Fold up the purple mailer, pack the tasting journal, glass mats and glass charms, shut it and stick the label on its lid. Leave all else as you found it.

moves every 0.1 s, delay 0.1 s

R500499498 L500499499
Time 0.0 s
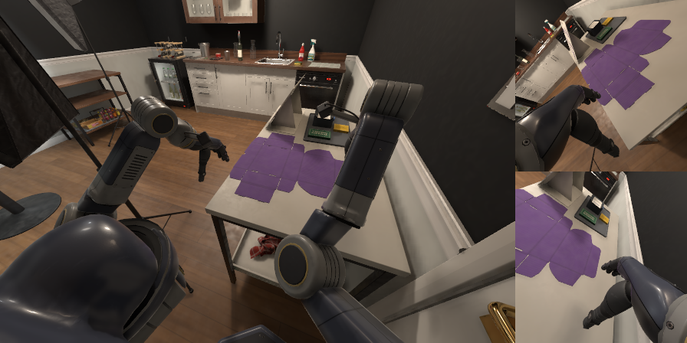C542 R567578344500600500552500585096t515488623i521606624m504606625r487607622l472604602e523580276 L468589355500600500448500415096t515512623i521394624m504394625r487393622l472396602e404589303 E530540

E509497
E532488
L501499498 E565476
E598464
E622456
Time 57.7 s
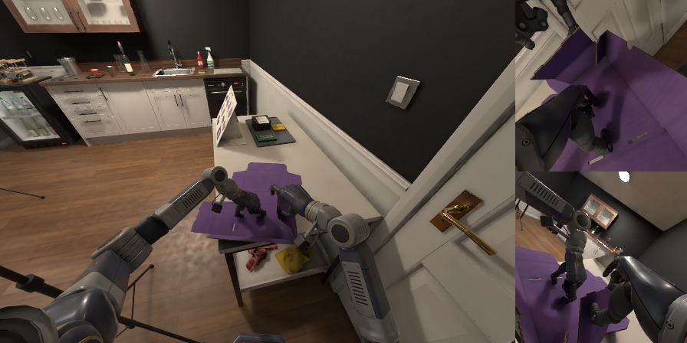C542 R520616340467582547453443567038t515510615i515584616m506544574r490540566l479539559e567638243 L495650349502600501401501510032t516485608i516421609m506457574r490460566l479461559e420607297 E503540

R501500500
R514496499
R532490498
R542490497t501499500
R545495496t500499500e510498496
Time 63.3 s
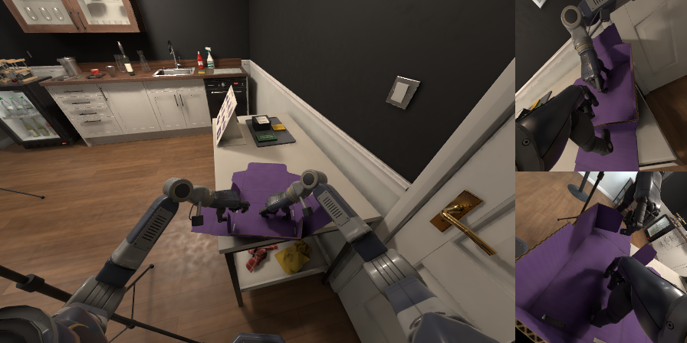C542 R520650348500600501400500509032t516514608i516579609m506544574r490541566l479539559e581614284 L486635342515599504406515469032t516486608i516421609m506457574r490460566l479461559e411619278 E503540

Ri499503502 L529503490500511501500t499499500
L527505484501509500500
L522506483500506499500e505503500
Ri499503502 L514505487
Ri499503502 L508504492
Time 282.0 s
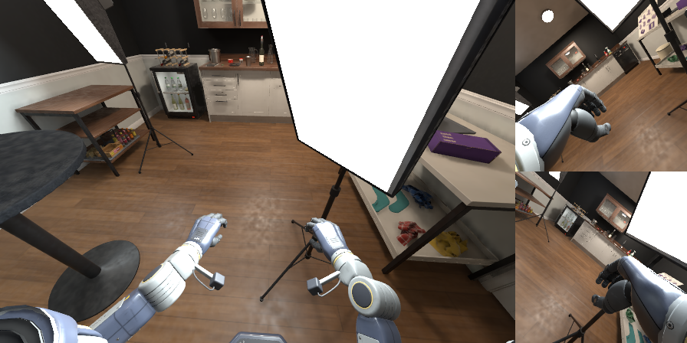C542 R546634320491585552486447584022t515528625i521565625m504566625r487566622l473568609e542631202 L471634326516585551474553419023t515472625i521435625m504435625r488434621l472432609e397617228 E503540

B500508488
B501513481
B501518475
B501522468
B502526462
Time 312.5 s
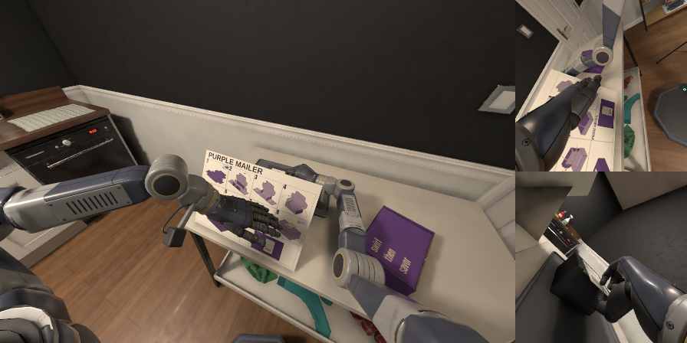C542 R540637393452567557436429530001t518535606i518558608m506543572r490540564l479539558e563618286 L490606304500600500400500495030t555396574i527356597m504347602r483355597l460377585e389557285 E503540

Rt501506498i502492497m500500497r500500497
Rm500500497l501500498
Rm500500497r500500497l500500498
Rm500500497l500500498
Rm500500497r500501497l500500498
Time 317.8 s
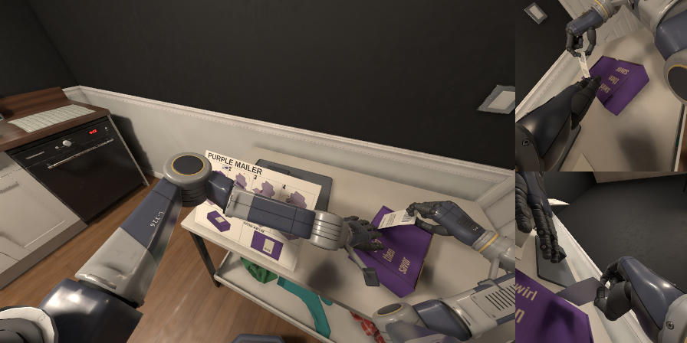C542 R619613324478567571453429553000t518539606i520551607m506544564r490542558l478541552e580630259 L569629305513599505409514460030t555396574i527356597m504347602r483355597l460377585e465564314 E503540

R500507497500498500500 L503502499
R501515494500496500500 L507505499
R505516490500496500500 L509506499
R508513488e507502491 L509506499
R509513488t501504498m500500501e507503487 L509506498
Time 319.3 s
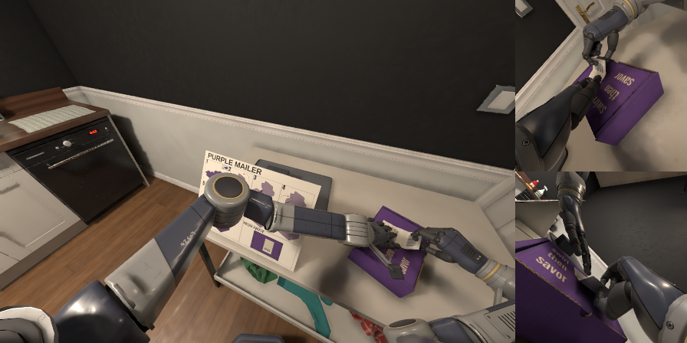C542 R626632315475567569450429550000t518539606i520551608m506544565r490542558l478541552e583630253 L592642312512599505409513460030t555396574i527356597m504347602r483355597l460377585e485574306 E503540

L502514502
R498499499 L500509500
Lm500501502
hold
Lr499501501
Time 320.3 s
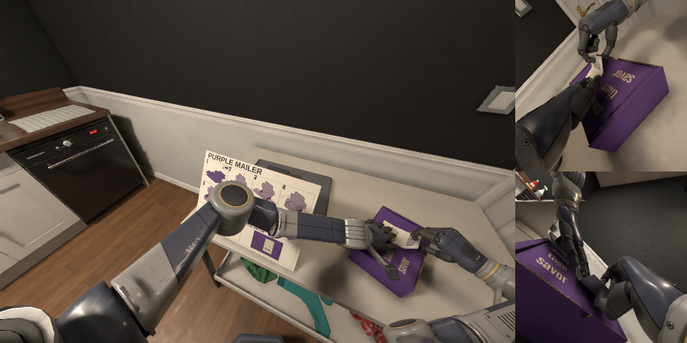C542 R626631315475567569450429550000t518539606i520551608m506544565r490542558l478541552e584630253 L594645313515599506410516460031t555396574i526356596m504345600r482355597l460377585e486577305 E503540

R499499500 Lm500505506
Li501501501m500506506r500502502
Lr500502503
R499499501 L497503499499500503500m500506507r500502503
R498499502 L496503501i500501501
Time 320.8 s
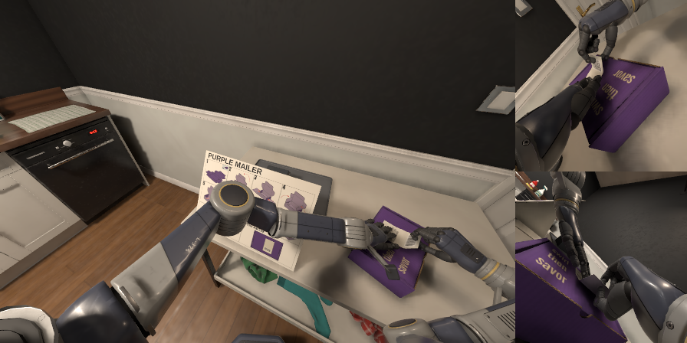C542 R626631315475567569450429550000t519539606i519551608m506544565r490542558l478541552e584630253 L594645313515599507410516460031t555396574i527357597m504345600r482355597l460377585e486577305 E503540

R498499503 L496503502m500506508
R499500504t501505498i501496497m500500499r500501499 L497504503m500507507
R499500504i501495497l500501499 L497504503m499507507r499501501
Rm500501498r500501498 Lm499508508r499501501
Rt501506497i500495496 Li500499500m498506507
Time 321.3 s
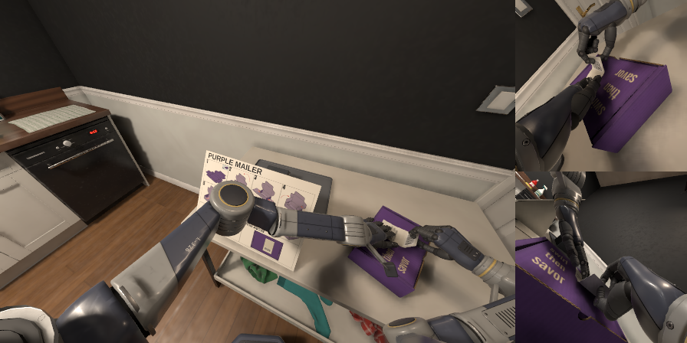C542 R626631317475567569450429550000t518539606i520551608m506545564r490543557l478542551e584630254 L594645315515599507409517461030t555396574i527357597m506346601r482356598l460377585e486577305 E503540

Rt501507497i500494496
Rt501508496 Lm498507507
Rt501504498i501497498 Lm498506506r500501500
Rt501500500i501500500
Rt500498500i500501500 Lm498507507
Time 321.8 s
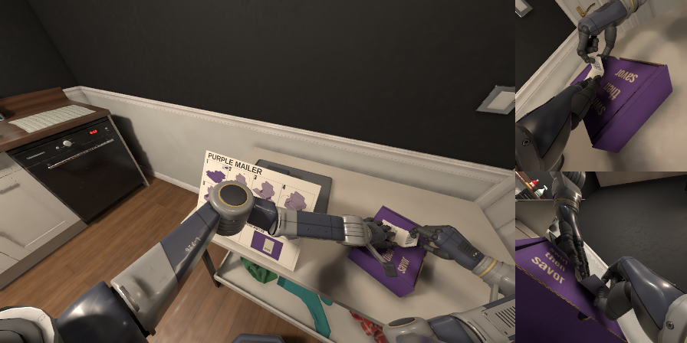C542 R626631317475567569450429550000t518538606i520552608m506545563r490543556l478542551e584630254 L594645315515599507409517461030t555396574i527356597m505346601r482356597l460377585e486577305 E503540

Rt500497500i500503500
Rt500496501i499504500 Lm497507508r500500501
Rt500491500i499510500m500499503r500499502l500499501
Rt498484500i498515500m500499506r500500504l500500503 Lm497508508
Rt498485500r500498506l500499503 Lm497508508r500501501
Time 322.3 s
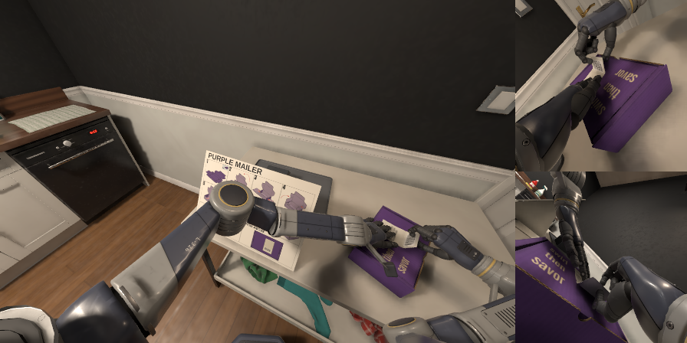C542 R626631317475567569450429550010t518528606i518563608m506544566r490542558l478541552e584630254 L594645315515599507409517461030t555396574i527356597m505346601r482355598l460377585e486577305 E503540

Rt499487500m500500506r500499503l501497504 Lm497508508
Rt499490500m500500505r500497504l501498505
Rm500499504r500498503
Rt500493499m500500503r500499503 Lm497508509
Rl500500502
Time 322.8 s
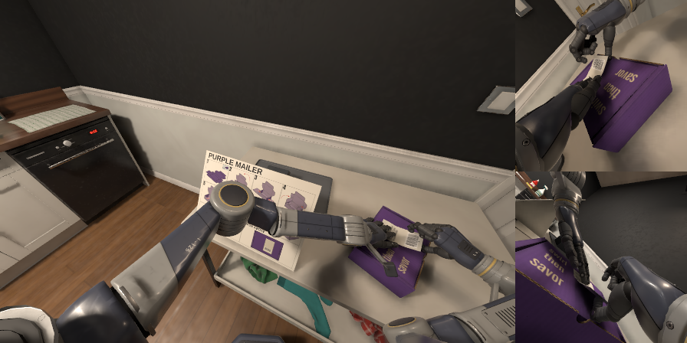C542 R626631317475568569450430550021t516520606i517569608m506544574r490540565l478539559e584630254 L594645315515599507409517461030t555396574i527356597m505346601r482356598l460377585e487577305 E503540

Rr500501501
Rt501494500r500501501
Rt502495500 Lm497508508r501500500
hold
hold
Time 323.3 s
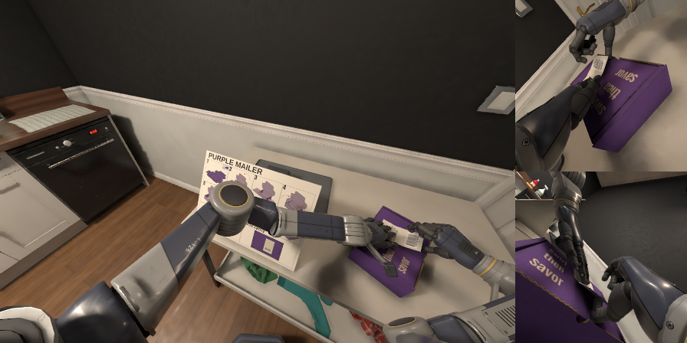C542 R626631317475568569450430550021t517520606i517569608m506544574r490540566l478539560e584630254 L594645315515599507409517461030t555396574i527356597m505346601r482355598l460377585e487577305 E503540

Rt502496500 Lm497509509
Rt502496499
hold
Rt502497499 Lm496509509
R502502496
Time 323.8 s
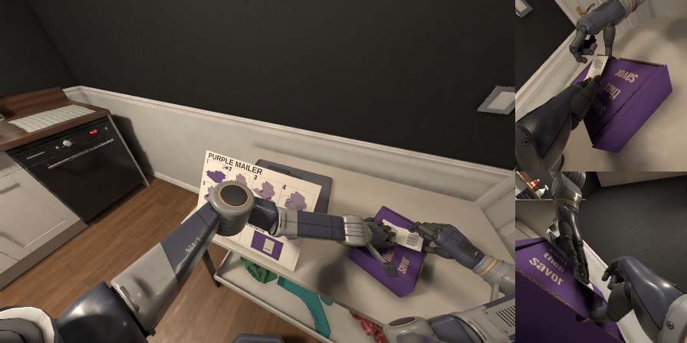C542 R626631317475568569450430550021t517521606i517569608m506544574r490540566l478539560e584630254 L594645315515599507409517461030t555396574i527356597m504346602r483355598l460377585e487577305 E503540

R507501490t503497500
R512500485e510500492
R515499482e513499487 Lr499500500
R517493481e516495486
R521482481e522490486
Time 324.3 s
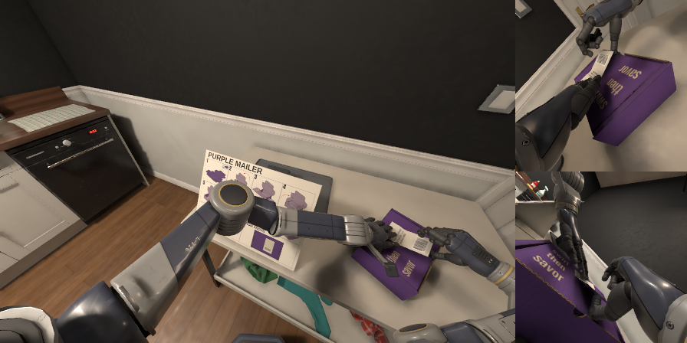C542 R633628309475567569450429550022t520519606i517569608m506544574r490540566l478539560e589629249 L594644314515599507409517462030t555396574i527356597m504346601r482355597l460377585e486577305 E503540

R523475477e526488483 Li500500499
R522474473e526487478
R521474470t500500499e525485474 Li500500499
R521474469e524483472 Lm497510510
R515481475e518486477
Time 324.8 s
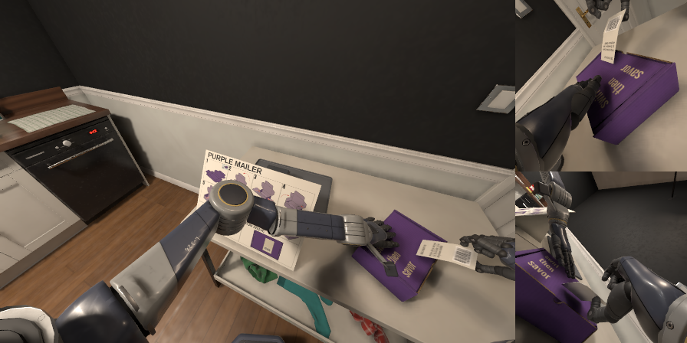C542 R644615296475567569450429550023t520519606i517569608m506544574r490540566l478539560e602621237 L594644315515599507409517462029t555396574i527358599m504346602r482355598l460377585e486577305 E503540

R506491488t499500500
Li500498497
R499500500t500499501
Rt500499501 Li500498496
Li500498496
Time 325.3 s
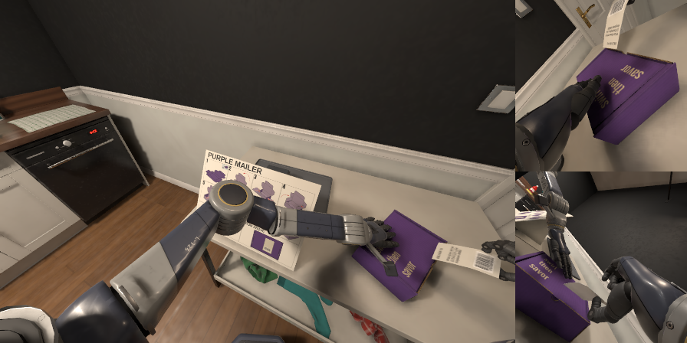C542 R645613293475567569450429550023t520518606i517569608m506544574r490540566l478539560e604619234 L594644315516599507409517462029t555396574i527358599m504347602r482355598l460377585e486577305 E503540

Rt499500500 Li500498495
R499499500t499500500
Rt498500500 Li500498496
Li500500501
Li500502504m498509510
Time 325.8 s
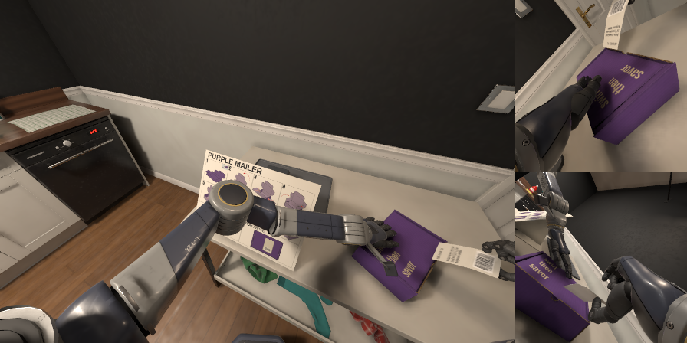C542 R645613293475567569450429550023t518518607i517569608m506544574r490540566l478539560e604619234 L594644315515599507409517462031t555396574i527355594m504347602r482355598l460377585e486577305 E503540

Li500501502
Rt499501500
Lm497510510
Lm497511510
hold
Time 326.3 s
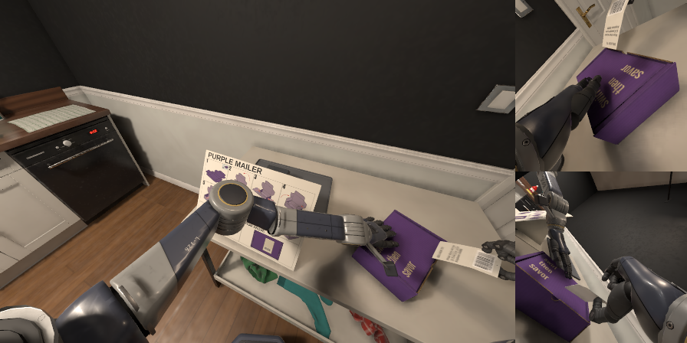C542 R646613293475567569450429550023t517519607i517569608m506544574r490540566l478539560e604619234 L594644315516599507409517461030t555396574i527356597m505347602r482355598l460377585e486577305 E503540

Lm497509508
Lm497509509
R498499500 L495503499
R497496501 L494497498
R495494503 L493491498e499490502
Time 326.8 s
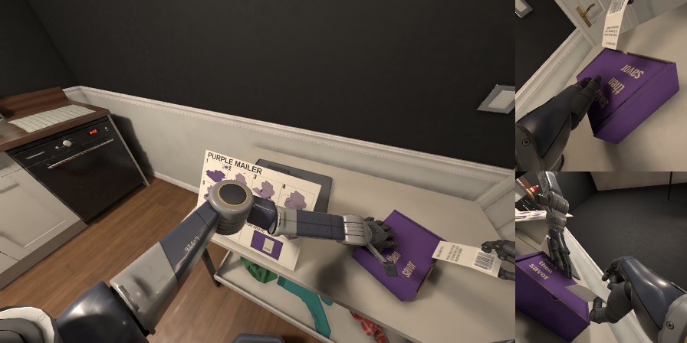C542 R645613293475567569450429550023t517519607i517569608m506544574r490540566l478539560e604620234 L593643314515599507409516461030t555396574i527356596m504348603r482355598l460377585e485576306 E503540

R493493504 L492487496
R490494506e497502496 L491486495
R483496513e493506495 L488487492m500505504
R477498520 L484490490m502494494
R473500523 L481492489499500501500m502491491
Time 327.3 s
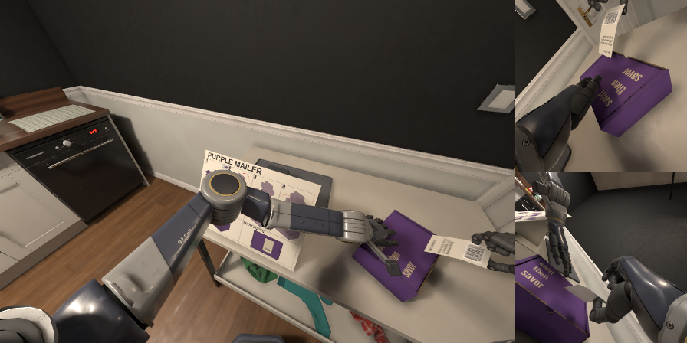C542 R638611300475567569450429551023t517519607i517569608m506544574r490540566l478539560e600623234 L587637311513599506409514460026t555396574i527356596m502356611r482355598l460377585e481571309 E503540

R473501524 L480492489
R476505523 L480493488m501496496
R479507521 L480493488500500501500e488492505
R481510519 L480493488499501502500e487489505
R485512515 L484494489
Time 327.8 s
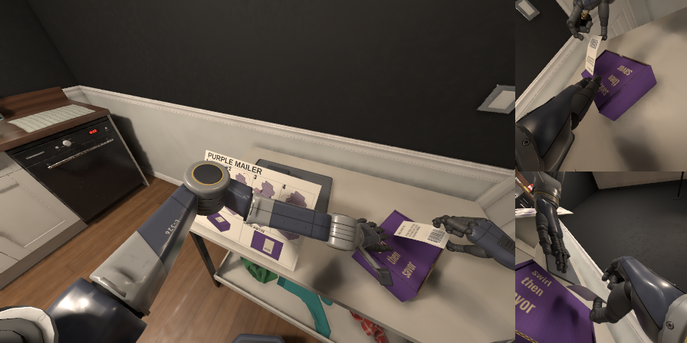C542 R626615313475568569450429551023t517519607i517569608m506544574r490540566l478539560e593628237 L576633305511599504409512461030t555396574i527356596m504347602r482355598l460377585e473566312 E503540

R492514508 L496500493
R498515500 L508503497
R502517495 L512506497
R503516494 L513506498
R503515494 L512506499
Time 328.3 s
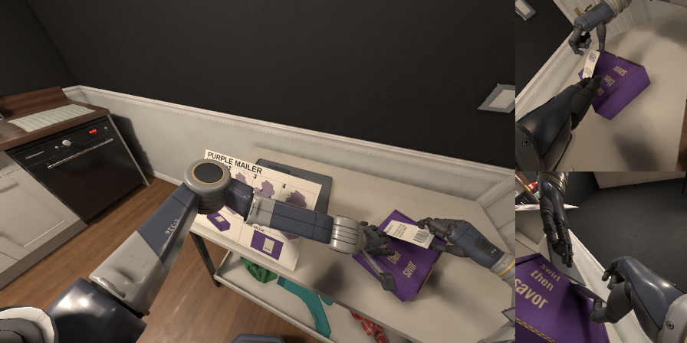C542 R625622313474567570450429550023t517519607i517569608m506544574r490540566l478539560e589630237 L580635304510599504409511461030t555396574i527356596m504347602r482355598l460377585e476568311 E503540

R502513495 L510504498
R500507497 L505502499
L501500499
hold
hold
hold
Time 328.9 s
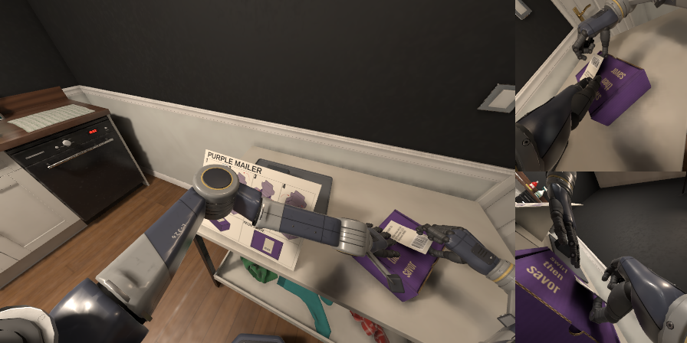C542 R626626312475567569450429550023t517519607i517569608m506544574r490540566l478539560e589630237 L583636304510599504409511461030t555396574i527356596m504347602r482355598l460377585e479569310 E503540

R499500498t501500500 L512501505501500499500
R500500497 L526503511e524504488
R500501497 L531505512501500498500e528506485
R500501497 L529506511
L519510508
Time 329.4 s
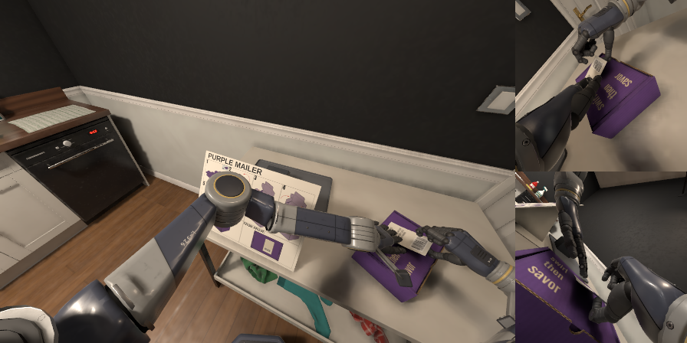C542 R626628312475567569450429550023t518519607i517569608m506544574r490540566l478539560e588631237 L594640308512599505409513461030t555396574i527356596m504347602r482355598l460377585e488573304 E503540

L509514503501500499500
Rt499500500 L503515500
L500514500
L499512499i500501501
L498514499
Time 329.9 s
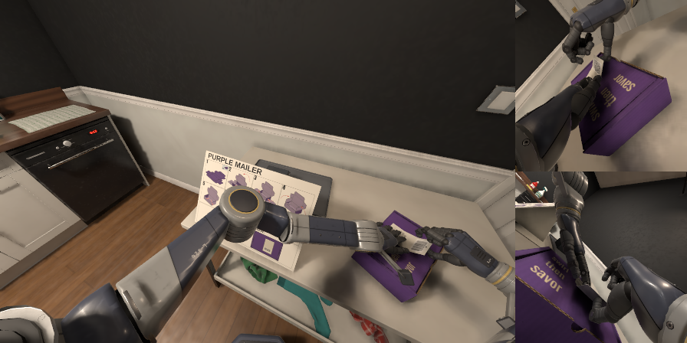C542 R626628312475567569450429550023t517519607i517569608m506544574r490540566l478539560e588631237 L599646310514599506409516462032t555396574i527355595m505344599r482354596l460377585e492578301 E503540

L497512499i499503504m500504504
Li499503504
Lm499505506r501503504
Li499505506m499504505
Lm499504506r501504505
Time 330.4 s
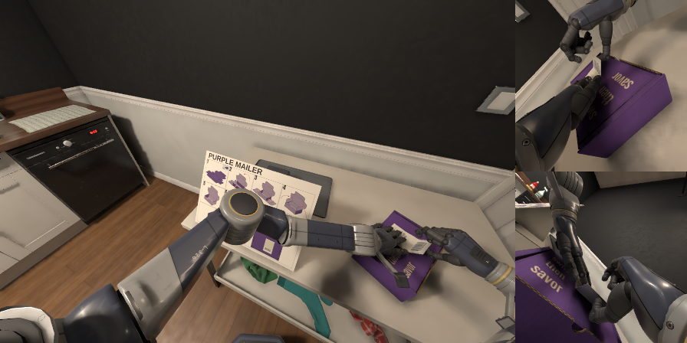C542 R627628312475567570450429550023t517518607i517569608m506544574r490540566l478539560e589631237 L600647310517598508409519462033t555396574i527354593m505343597r482353594l460377585e492579301 E503540

L497508499i499506507m499505507r501505506
L497510498i499506507m499507508
R500499499 L497512498i499507508m499507509r501505506
R502498496t500502500 L496513498m499508509r501505506
R504497494t500505500 Lm499509510r501506506
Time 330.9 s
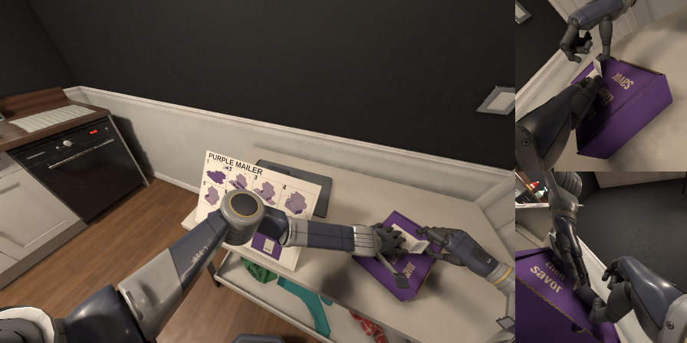C542 R627628311475567570450429550022t517519607i517569608m506544574r490540566l478539560e589631237 L600647310519598508410521462032t555396574i527355595m504343598r482353595l460377585e492580301 E503540

R505497494 Li499507507m499508509
R505497493 Lm500510511r501506507
R506496492 Lm500511511r501506507
R506496492e506500495 Li500507507m500511512
R506496491 Li500507508m500512512r501506507e507500496
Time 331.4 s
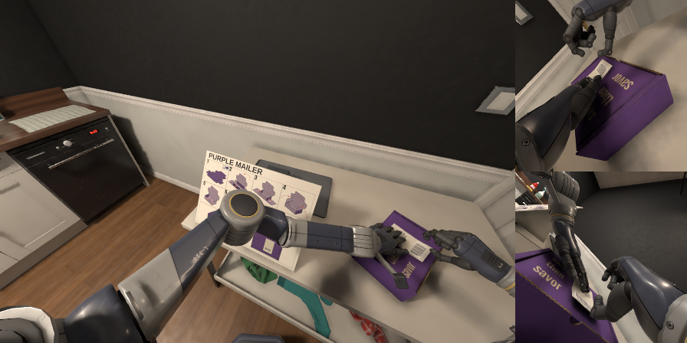C542 R630626308475567570450429550018t517523607i517569608m506544574r490540566l478539560e592630236 L601647311520598509410521462031t555396574i527357596m504345599r482354596l460377585e492580301 E503540

R506497491 L494512498r501506507
R504497494 Lm500512513r501507507
R501499498 Lm500512512r501506506
Li499506506m500512512
Lm500512512
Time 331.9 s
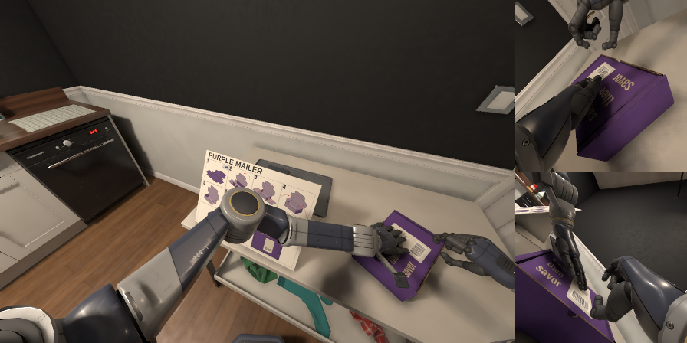C542 R632624305475567570450429550018t517523607i517569608m506544574r490540566l478539560e593629235 L601646311520598509410522463030t555396574i527357598m504346601r482355598l460377585e492578302 E503540

Lm500512513
Li499505505m500513513
R500500500
R501501501 Lm500512512
Li499504505m500513513
R500500500
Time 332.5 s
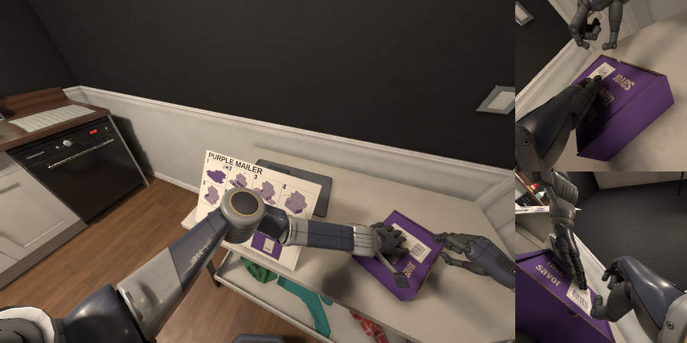C542 R632625305475567569450429550018t517523607i517569608m506544574r490540566l478539560e593628235 L601646311520598509410522463030t555396574i527357598m504346601r482355598l460377585e492578302 E503540

Lm500514513r502505506
hold
R502497496 L494511497i499505505
R506492488 L494508497m500514514r501505505
R508488483 L494505497m500514514r501504504
R508487481 L493502497i500503503r501504504
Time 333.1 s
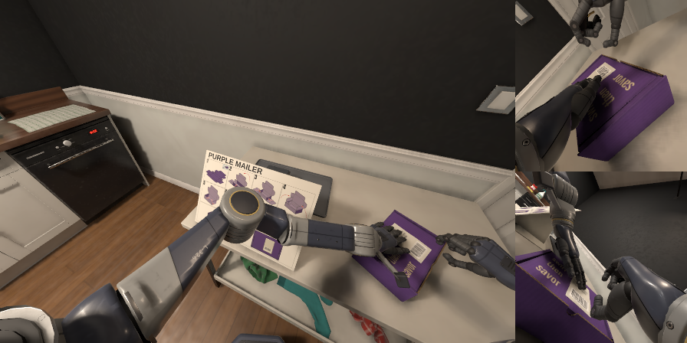C542 R634622302475567569450429550018t517524607i517569608m506544574r490540566l478539560e594627234 L600645310519598508410521462029t555396574i527358599m504347602r482356599l460377585e492577302 E503540

R507486482 L495502494
R505485482 L500503488m500513512
R502485482 L504505483i500501501r501502502
R502486482 L506506480i500501500r501501501
R503487482 L507506479i500500499m504511510r501500500
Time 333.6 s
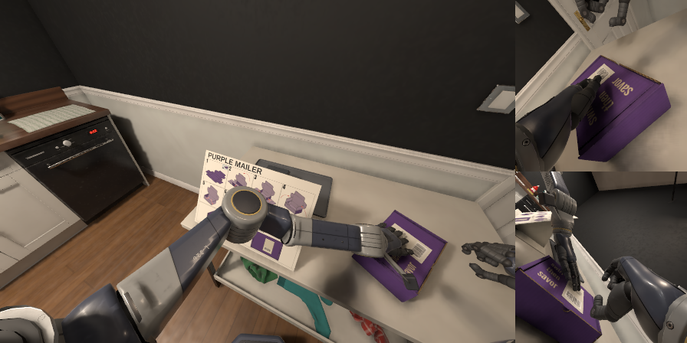C542 R637614291475567570450429550018t517524607i517569608m506544574r490540566l478539560e597625231 L602644306516598508410518460027t555396574i526360601m499349604r483358601l460377585e495577299 E503540

R504486482 L507506479i500499498m505510509r500499499
R504486483 L507506480i500497497
R503486483e507494488 L507506480i500497497m509509509r499498498
R501489486e505495486 L503496482i500498499m510509509r499498498e509494494
L495479487i500499499m511509509e501484503
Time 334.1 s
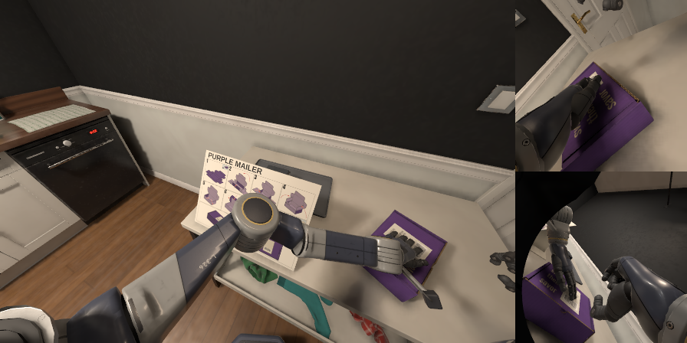C542 R638608283475567569450429550018t517524607i517569608m506544574r490540566l478539560e600622226 L606644299516598507410517460028t555396574i526358597m500349604r483356599l460377585e499576295 E503540

L485466491m507507506r500499499e488478513
L473464492m500496496e480475519
L466466491m496491492
L465468490m496491492
L467468489m497495494
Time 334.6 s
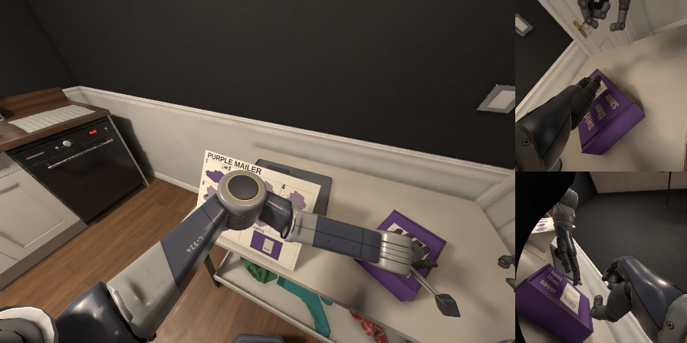C542 R638607282475567569450429550018t517524607i517569608m506544574r490540566l478539560e600623226 L595627294514599506409515461028t555396574i526357597m506350606r482355597l460377585e488564305 E503540

L467468489m499498497e475477512
L474475491e481481508
L486488495e492491503
hold
R500500499
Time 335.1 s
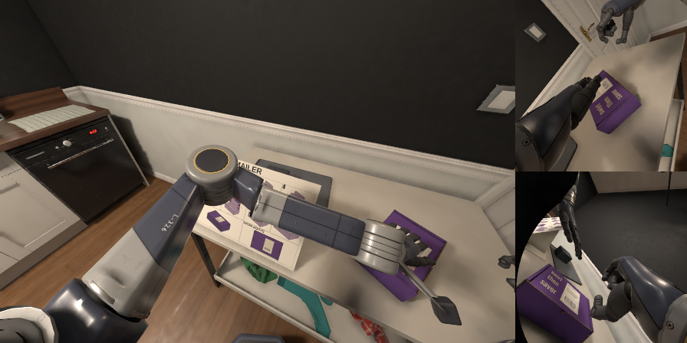C542 R638607282475567569450429550018t517524607i517569608m506544574r490540566l478539560e600622226 L583616291513599506409515461030t555396574i526357597m505347602r482355597l460377585e480557309 E503540

hold
hold
hold
hold
hold
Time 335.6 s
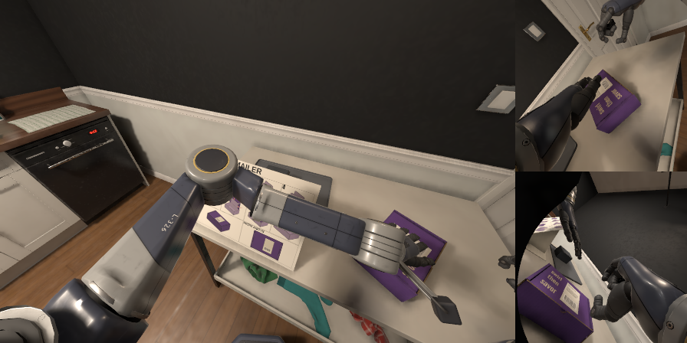C542 R638607282475567569450429550018t517524607i517569608m506544574r490540566l478539560e600622226 L583616291513599506409514461030t555396574i526357597m505347602r482355597l460377585e480557309 E503540

hold
hold
hold
hold
hold
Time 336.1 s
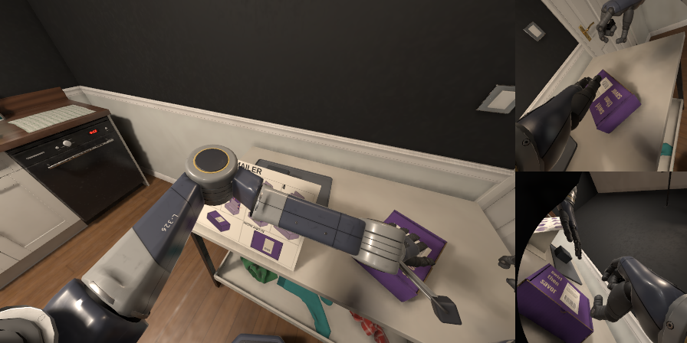C542 R638607282475567569450429550018t517524607i517569608m506544574r490540566l478539560e600622226 L583616291513599506409514461030t555396574i526357597m505347602r482355597l460377585e480557309 E503540

done
